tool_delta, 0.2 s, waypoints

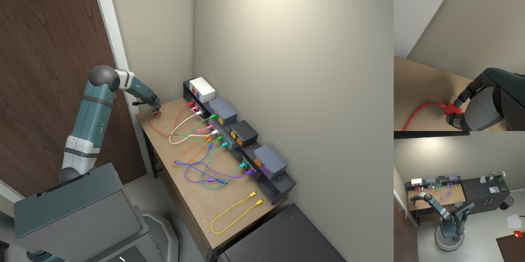R -214 941 941, 11 99 -11, 11 10 99, 4, tips 16 34 124, 16 63 125, 7 45 63. Base. Camera 977, 2 76 65, 100 -3 0

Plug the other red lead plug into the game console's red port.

R486492506494515526496t503524490i503477491m500500500 B500500500
